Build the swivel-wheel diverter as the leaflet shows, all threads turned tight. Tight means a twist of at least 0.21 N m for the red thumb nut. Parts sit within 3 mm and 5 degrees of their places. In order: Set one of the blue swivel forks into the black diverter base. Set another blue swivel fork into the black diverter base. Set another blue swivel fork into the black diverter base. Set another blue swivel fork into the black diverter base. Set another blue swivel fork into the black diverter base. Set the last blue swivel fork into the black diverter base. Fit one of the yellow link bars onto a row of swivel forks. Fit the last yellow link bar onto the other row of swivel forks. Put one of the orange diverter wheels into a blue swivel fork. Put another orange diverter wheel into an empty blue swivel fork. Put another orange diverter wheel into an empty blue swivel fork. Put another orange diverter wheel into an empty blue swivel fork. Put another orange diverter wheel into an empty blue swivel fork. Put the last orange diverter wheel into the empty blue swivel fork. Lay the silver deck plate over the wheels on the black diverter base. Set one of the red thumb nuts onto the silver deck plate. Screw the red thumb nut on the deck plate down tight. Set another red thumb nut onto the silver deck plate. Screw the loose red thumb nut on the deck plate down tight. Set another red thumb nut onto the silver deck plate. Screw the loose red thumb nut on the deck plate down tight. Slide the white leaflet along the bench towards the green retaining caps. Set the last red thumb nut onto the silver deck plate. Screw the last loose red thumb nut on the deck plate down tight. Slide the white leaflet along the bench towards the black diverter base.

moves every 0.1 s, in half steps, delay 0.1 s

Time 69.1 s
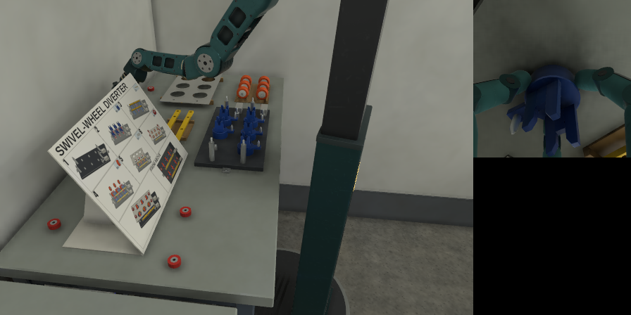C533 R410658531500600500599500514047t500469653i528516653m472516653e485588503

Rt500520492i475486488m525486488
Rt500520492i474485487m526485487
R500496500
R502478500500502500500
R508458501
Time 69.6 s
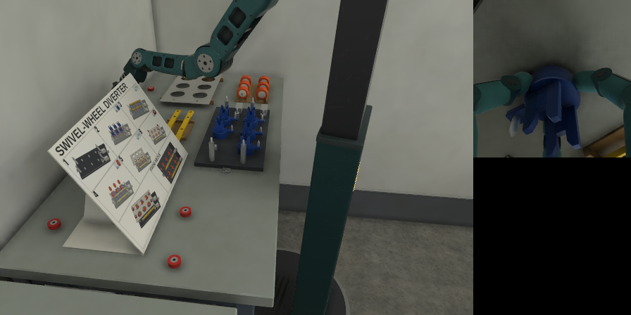C533 R410658531500600500599500514043t500471652i526515652m473515652e485588503

R537450504500508500500
R570452508500514500500
R595460510500518500500
R603466511500520498500
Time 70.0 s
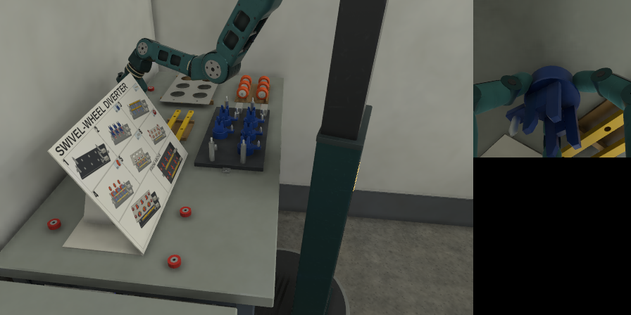C533 R417648532499600500600501508043t500471651i526515652m474515652e493593500

R605470510500522498500
R606470512500522498500
R606470512500522498500
R606470512500524498500
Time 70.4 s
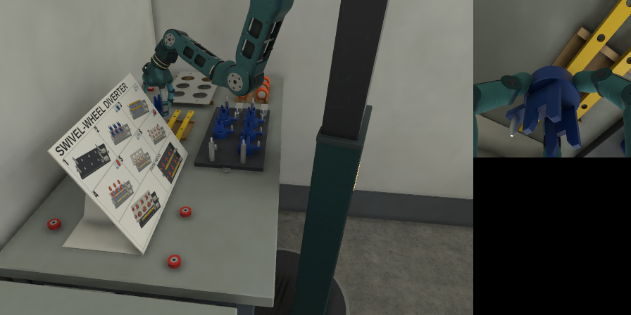C533 R439641534499600500600501493043t500471651i526515652m474515652e509600495

R608470512500524498500
R605470510500522498500
R603472511500520498500
R597474512500516498500
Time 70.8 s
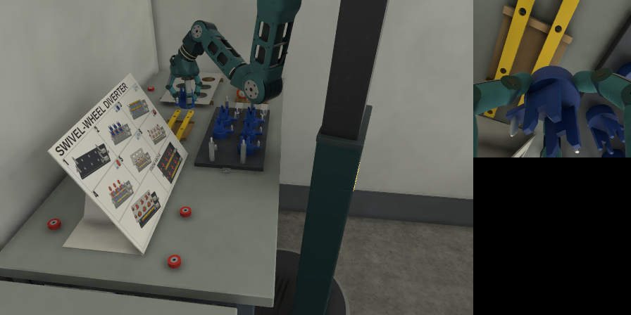C533 R461635537499600500597501477043t500471651i526515652m474515652e520602488

R577478509500512498500
R554484507500508498500
R529494503
R511500502
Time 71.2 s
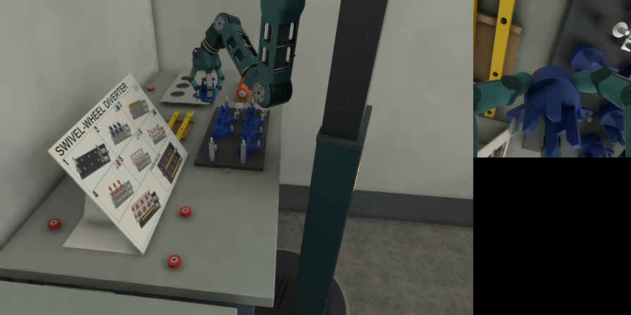C533 R478630538499600500595501468043t500471651i526515652m474515652e526603483

hold
hold
R500498500 B499500500
B492500500
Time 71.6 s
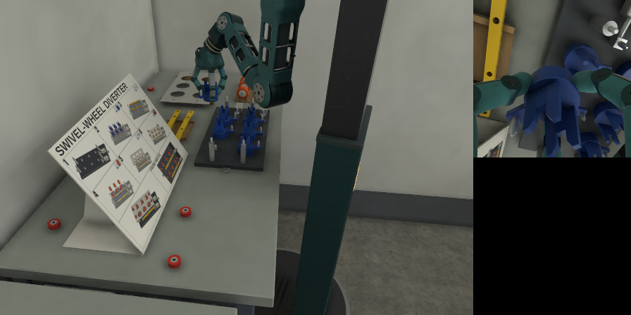C533 R479630539500600500595500468043t500471651i526515652m474515652e526603483

B480500500
B465500500
B453500500
B443500500
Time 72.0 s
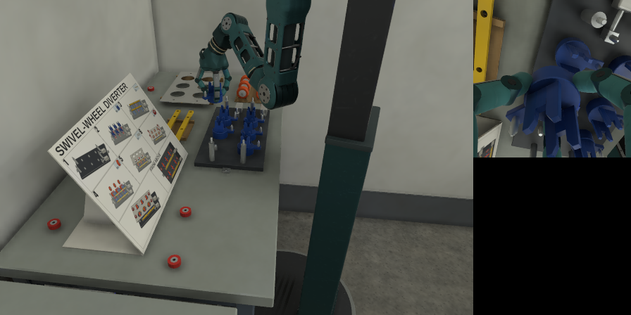C533 R485630536501600500595499468043t500471651i526515652m474515652e533603480

B438500501
B438500501
B443500501
B450500500
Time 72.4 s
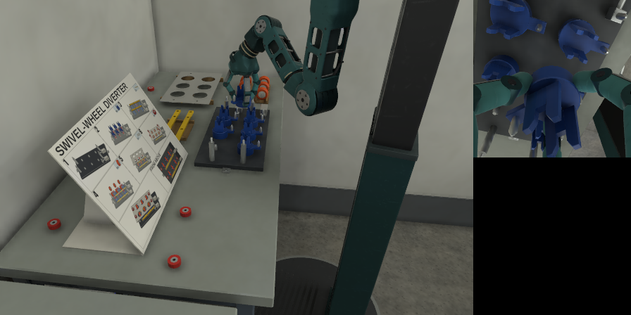C533 R510630526500600500595500468043t500471651i526515652m474515652e556603471

B460500500
B473500500
B488500500
B498500496
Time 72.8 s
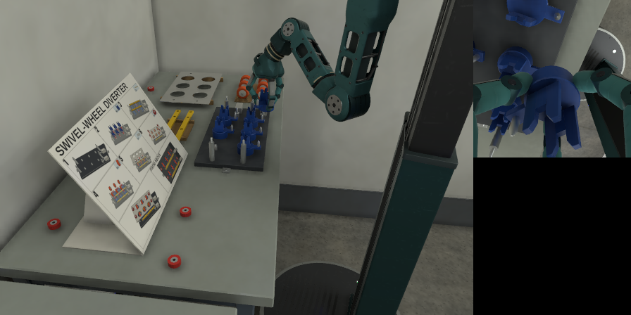C533 R526629519500600500595500468043t500471651i526515652m474515652e573603464

B501500489
B501500479
B500500470
B500500461
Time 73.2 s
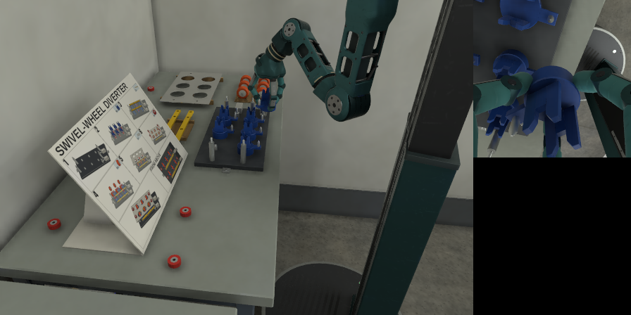C533 R527630522500600500594500465043t500471651i526515652m474515652e573603464

R506498499 B500500454
B500500447
B500500440
R498502502500502500500 B500500434
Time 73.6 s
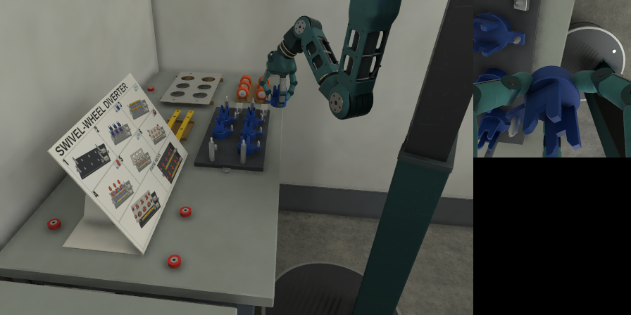C533 R538630529500600500588500453043t500471651i526515652m474515652e575603467

B500500428
Ri475487487 B500500424
Ri475487487 B500500420
Ri475487487 B500500418
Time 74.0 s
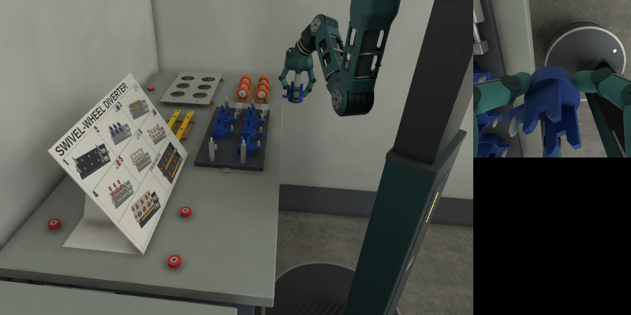C533 R554630539500600500576500435043t500471651i526515652m474515652e578603470

Ri475487488m526485487 B500500416
Ri475487488 B500500415
R500498500i475487487 B500500415
Ri475487487 B500500416
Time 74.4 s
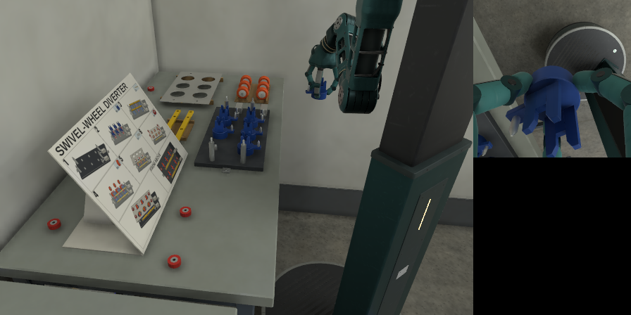C533 R576630546500600500558500419043t500471652i526515651m474515652e582603473

Ri475487488 B500500419
Ri475487488 B500500422
Ri475487487 B500500426
Ri475487487 B500500431
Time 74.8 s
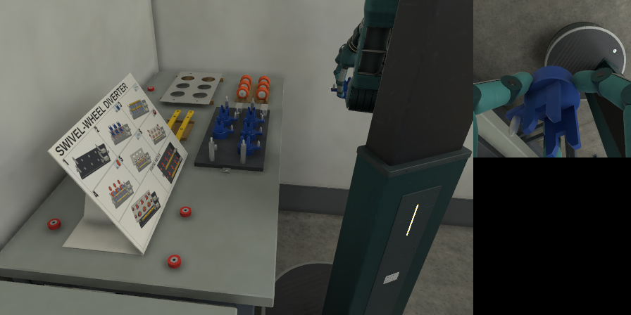C533 R598630548500600500537500407043t500471652i526515651m474515652e587603475

Ri475487487 B500500437
Ri475487488 B500500444
Ri475487488 B500500451
R498500500i475487487 B500500459
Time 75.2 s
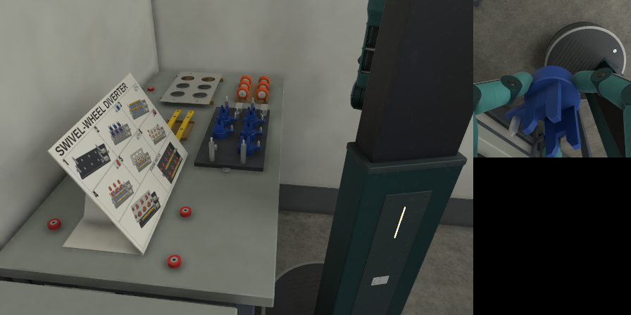C533 R616630545500600500519500402043t500471651i526515651m474515652e591603476

Ri475487487 B500500467
Ri475487487 B500500475
Ri475487488 B500500484
R498500500500498500500i475487488
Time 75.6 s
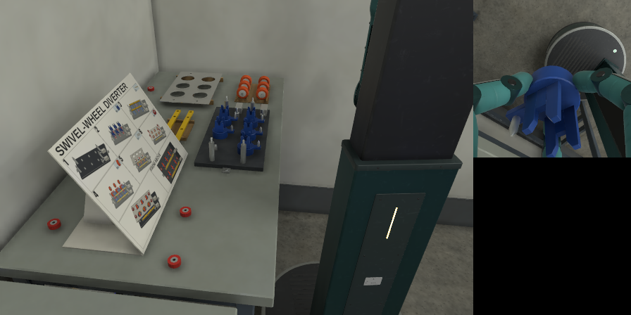C533 R625630542500600500509500400043t500471652i526515651m474515652e593603476

Ri475487487 B505500499
Ri475487487 B514500501
Ri475487487 B526500500
Ri475487488 B537500500
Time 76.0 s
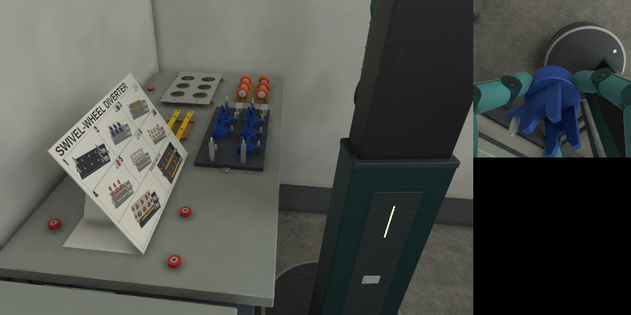C533 R626630543500600501508501400043t500471651i526515651m474515652e593603479

Ri475487488 B546500500
Ri474487487 B554500500
Ri474487487 B561500499
Ri474488488 B565500499
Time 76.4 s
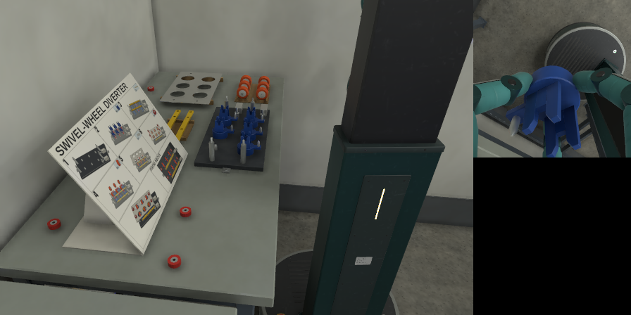C533 R625630562500600500508500400043t500471652i526515651m474515652e593603497

Ri475488488 B568500499
Ri474488488m526485486 B569500499
Ri474488488 B568500499
Ri474488487 B564500499
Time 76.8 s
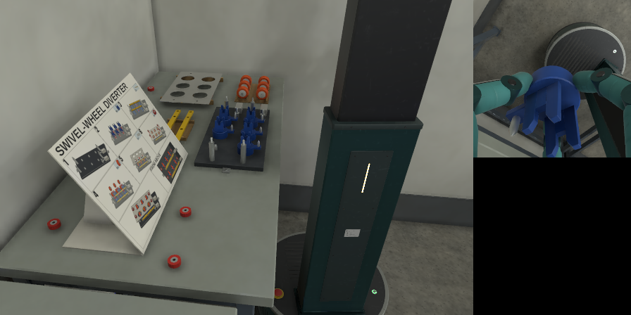C533 R624630591500600500508500400043t500471652i526515651m474515652e592603525

Ri474488488 B559500500
Ri474488488 B552500500
Ri474488488 B543500500
Ri474488488 B534500499
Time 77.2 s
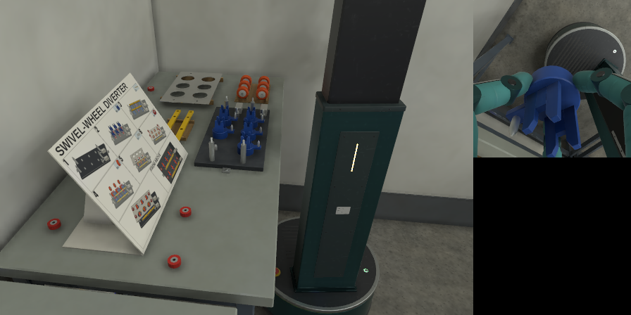C533 R624630616500600500508500400043t500471652i526515651m474515652e591603551

Ri474488488 B524500499
Ri474488488 B512500500
Ri474488488 B503500504
Ri474488488 B499500513
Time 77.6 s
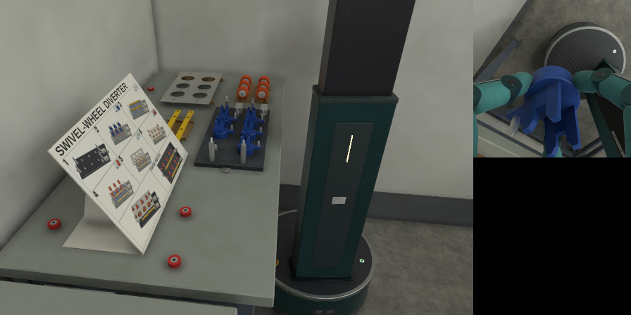C533 R623630628500600500508500400043t500471652i526515651m474515652e591603562

Ri474488488 B499500526
Ri474488488 B500500539
R497500505i474488488 B500500551
Ri474488488 B500500560
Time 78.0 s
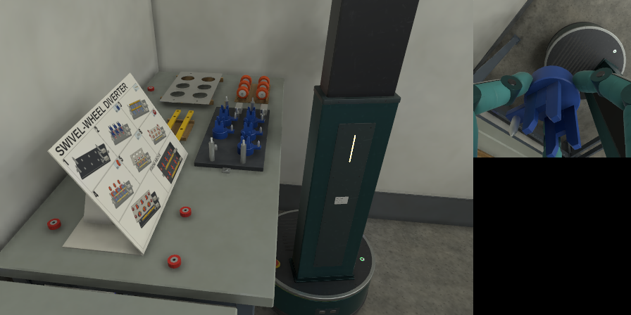C533 R618630628500600500514500401043t500471652i526515651m474515652e589603561

Ri474488488 B500500568
Ri474488488 B501500574
Ri474488488 B500500578
Ri474488488 B500500579
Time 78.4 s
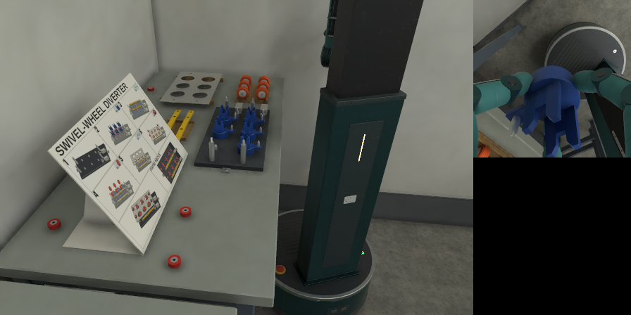C533 R600630632500600500533500406043t500471652i526515651m474515652e585603561

Ri474488488 B500500578
Ri474488488 B500500575
Ri474488488 B500500570
Ri474488488 B500500563
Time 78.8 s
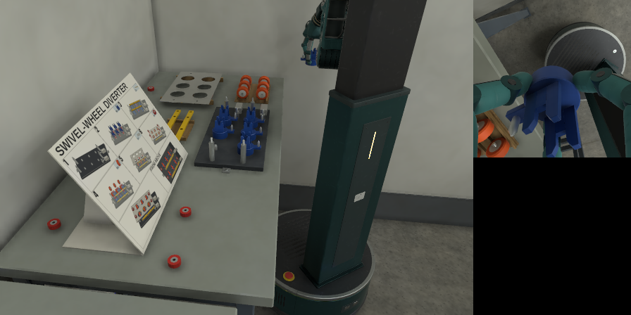C533 R578630632500600500554500416043t500471652i526515651m474515652e580603559

Ri474488488 B500500554
Ri474488488 B500500543
Ri474488488 B500500530
Ri474488488 B500500517
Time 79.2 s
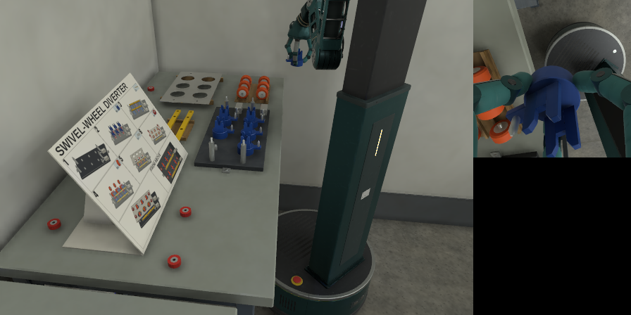C533 R563630629500600500567500426043t500471652i526515651m474515652e577603557

R502500500i474488488
Ri474488488
Ri474488488
Ri474488488
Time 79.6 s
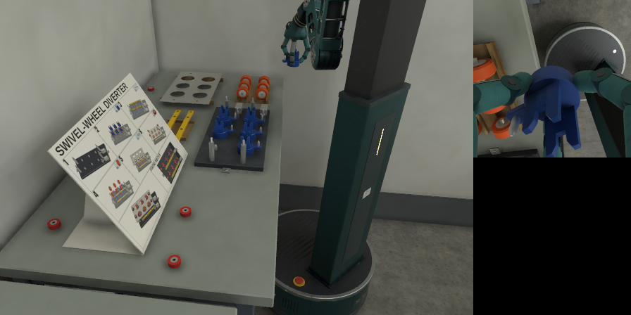C533 R561630628500600500569500428043t500471652i526515651m474515652e577603557

Ri474488488
Ri474488488
Ri474488488
Ri474488488
Ri474488488
Ri474488488
R498500498i474488488
R482500491500494500500i474488488
R458500481500486500500i474488488
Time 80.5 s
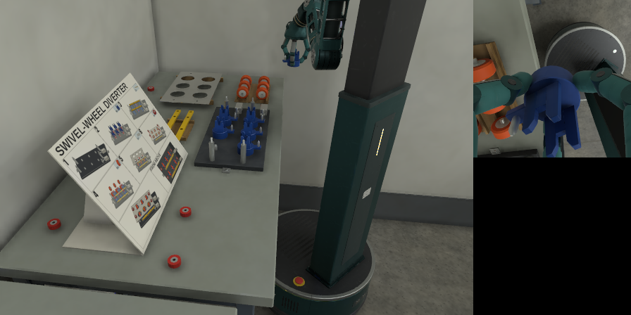C533 R561630628500600500569500428043t500471652i526515651m474515652e577603557

R432500469500476500500i474488488
R412500458500468500500i474488488m525484487
R402502450500460500500i474488488m525484487
R401502446500456502500i474488488m525484487
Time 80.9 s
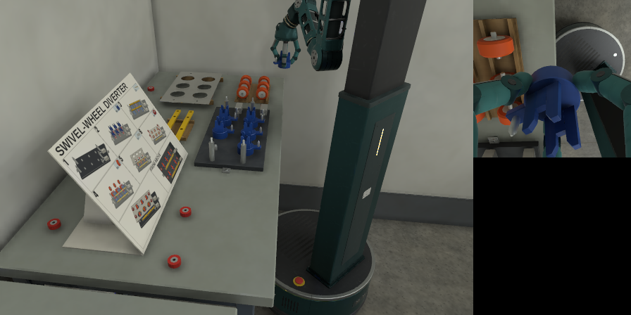C533 R548630622500600500580500440043t500471652i526515651m474515652e577603555

R405502443498454502500i474488488m525484487
R407500441498452500500i474488488m525484487
R408500437498448500500i474488488m525484487
R411500430498446502500i474488488m525484487
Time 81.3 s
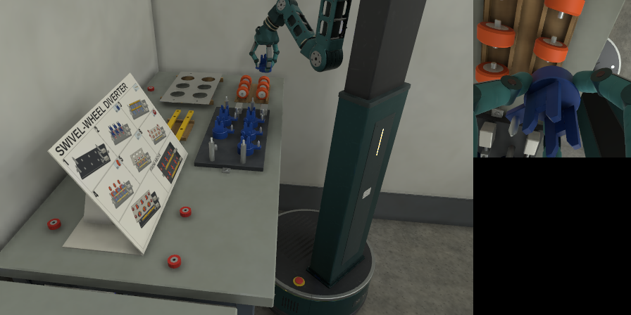C533 R528630610501600500595499469043t500471652i526515651m474515652e576603556

R416502425498444502500i474488487m525484486
R423502420500442502500i474488487m525484486
R429500415498440502500i474488488m525484487
R432500410498440500500i474488488m525484487
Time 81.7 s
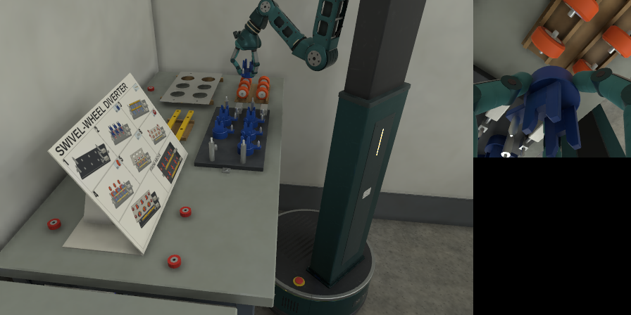C533 R510631595500600501600499509043t500471652i526515651m474515652e573603558

R437500407498438500500i474488488m525484487
R443500404498438502500i474488488m525484487
R449500401498438502500i474489488m525484487
R454500396498438500500i474489488m525484487
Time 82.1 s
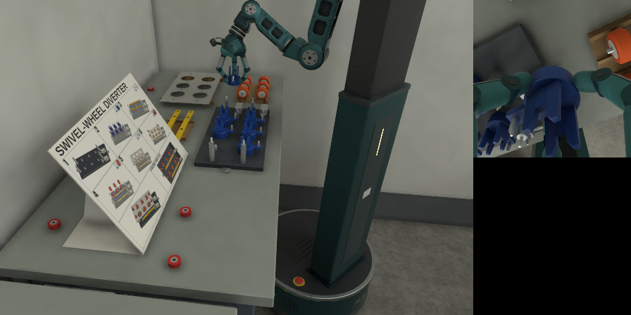C533 R497631575500600501586499551043t500471652i526515651m474515652e566602560

R460500395498438500500i474489488m525484487
R468500394498440500500i474489488m525484487
R473500391498440500500i474489488m525484487
R479500390498442500500i474489488m525484487
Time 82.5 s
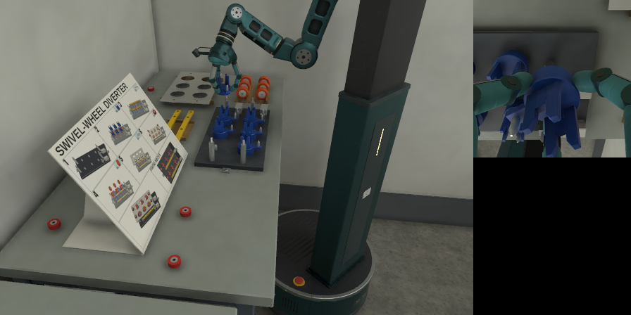C533 R488631553500600501556499583043t500471652i526515651m474515652e557600558

R485500389498444500500i474489488m525484487
R491500388498444500500i474489488m525484487
R495500389498446500500i474489488m525484487
R500500391498450500500i474489488m525484487
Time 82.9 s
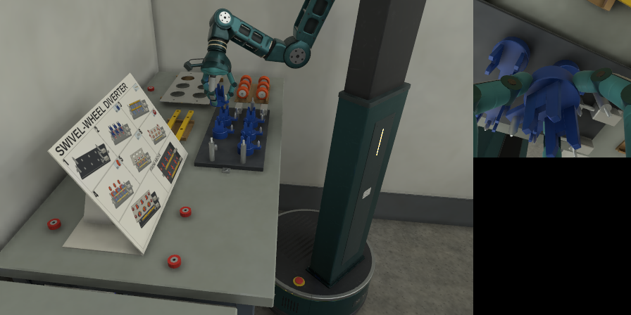C533 R485632530500600501517499599043t500471652i526515651m474515652e549598552

R501504390498452500500i474489488m525484487
R504510392498456500500i474489488m525484487
R502530404498460500500i474489488m525484487
R501556425498464500500i474489488m525484487
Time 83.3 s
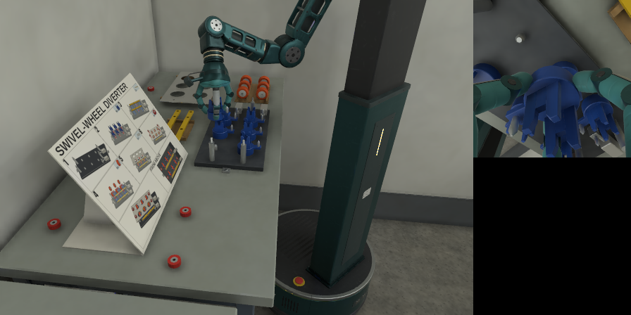C533 R485633506500600500482499598043t500471652i526515651m474515652e542594543

R500566455500472500500i474489488m525484487
R501558484500482500500i474489488m525484487
R500536498498492500500i474489488m525484486
Ri474489488m525484486
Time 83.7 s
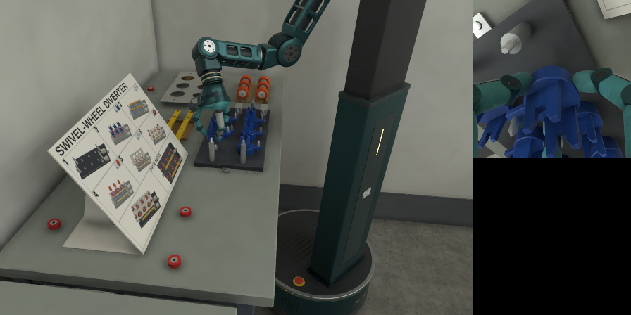C533 R485645495500600501461499592043t500471652i526515651m474515652e538592538

Ri474489488m525484486
R502498502500500500500i474489488m525484486
Ri474489488m525484487
R500500500i474489488m525484486
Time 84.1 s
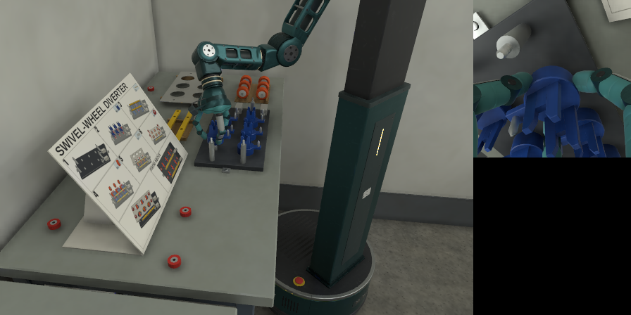C533 R485647495500600500460500592043t500471652i526515651m474515651e539592538

R498510500i474489488m525484486
R498520498500500502500i474489488m525484486
R500524500i474489488m525484486
R502524500i474489488m525484486
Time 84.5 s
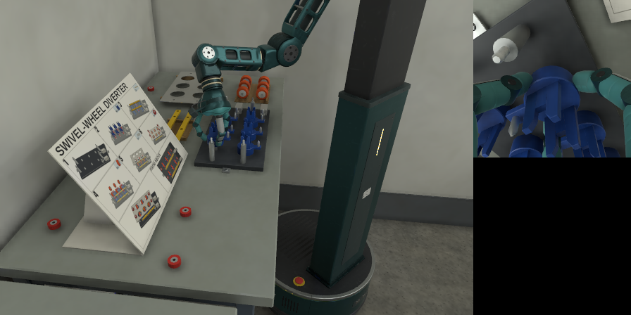C533 R485649495499600500460500592043t500471652i526515651m474515651e538592538

R500522500i474489488m525484486
R500522500i474489488m525484486
R500514500i474489488m525484486
Ri474489488m525484486
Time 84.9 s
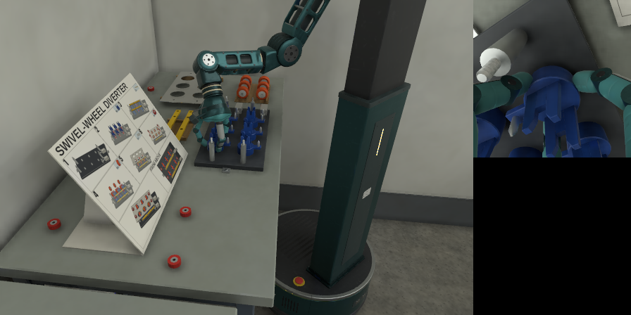C533 R485654495499600500460499592043t500471652i526515651m474515651e539592538

Ri474489488m525484486
Ri474489488m525484486
R500502500t500516493i477490490m522486489
Rt500507498i490496497m510494497
Rt500499500i500500501m500500501
Rt500499500i501500500m499500500
Rt500499500i501501500m499501500
Rt500498500i501501500m499501500
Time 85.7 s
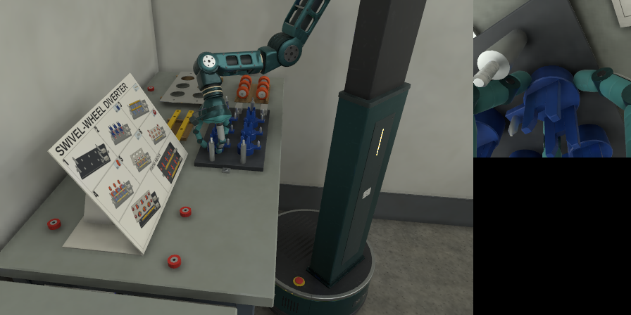C533 R485654495499600500460499592047t500469652i528516652m472516652e539592538

Rt500495500i503502500m497502500
Rt500493500i505503500m494503500
Rm495503500
hold
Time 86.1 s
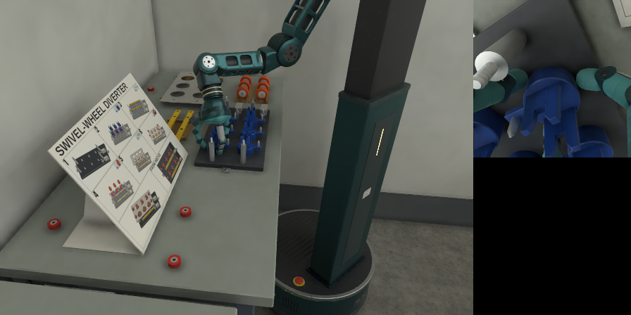C533 R485655495499600500460499592055t500464652i531518652m469518652e539592538

R500498500
R500490500
R500476500
R500462500
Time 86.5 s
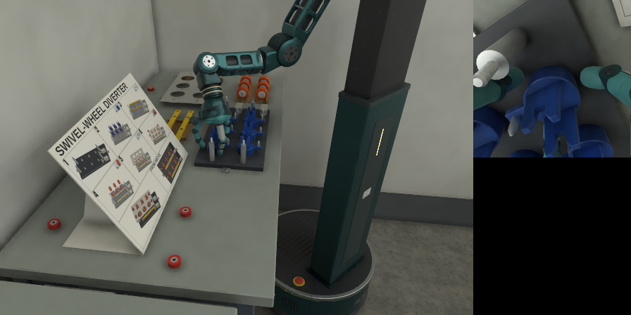C533 R485654495499600500460499592061t500461652i534519652m466520652e539592538

R500454500
R500454500
R500460500
R500476500
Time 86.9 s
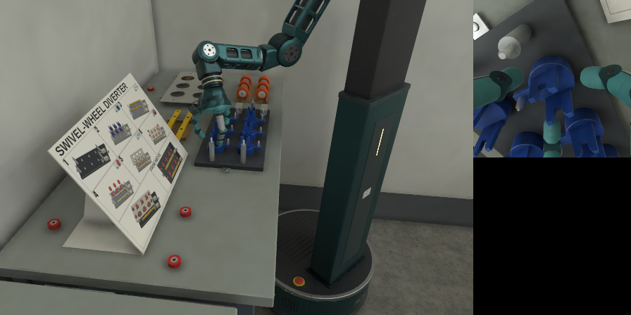C533 R485645495499600500460500592061t500461652i534519652m466520652e539592538

hold
hold
R497472505i499500500m501499500
R491446510500496502500t500506500i494497500m506497500
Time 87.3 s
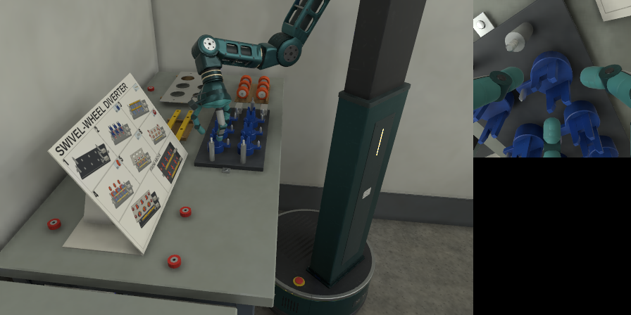C533 R485642495499600500460499592061t500461652i534519652m466520652e538592538

R486444515492484512500t500511500i490494500m510494500
R485458521484472523500t500511500i491495500m510494500
R488474522477464534500t500502500i496498499m504497499
R489486520477462541500t500510497i487492495m514492495
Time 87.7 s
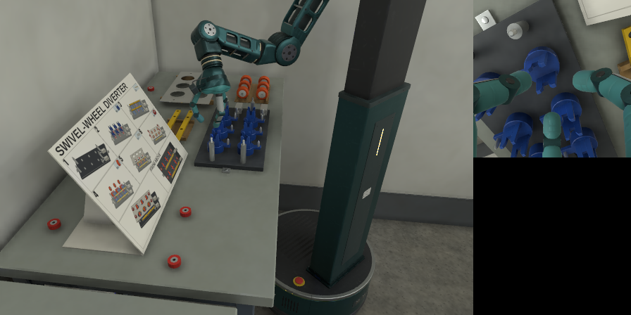C533 R482632498491599494451501587042t500471652i526515652m474515652e538592540

R489492520483460543500t500501500i499499500m502499500
R485494521491456544500t500508497i490494496m510494496
R483498521500454545500t500497502i504502503m495503503
R483500519506456546500m495503502
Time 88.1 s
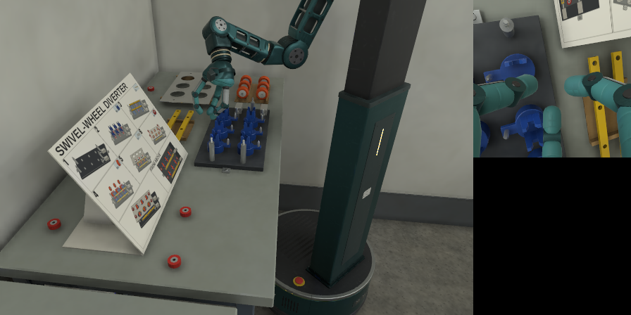C533 R479629502466591475428492569027t500476651i519511650m482510650e546596546

R485500519514458546500
R487502516520460545500
R487502516526462544500
R487502516529464542500
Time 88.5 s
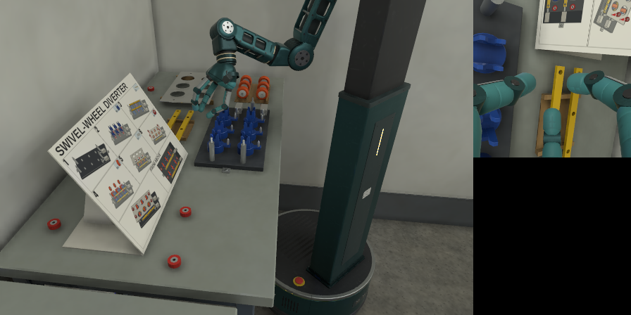C533 R475629505447578468418461542035t500474652i522513653m477513652e551599548

R485502517533464541500
R485502517537464538500
R485500517542464533500
R485500517545464527500
